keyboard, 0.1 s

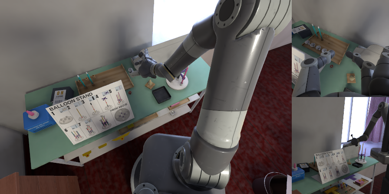R -69 657 575, -64 53 55, 63 -5 78, 33, tips 0 -29 176, 30 124 157, 0 27 178, -30 124 157. Camera 938, 0 87 49, 100 0 0

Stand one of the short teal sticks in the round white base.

> a23 w7 q2
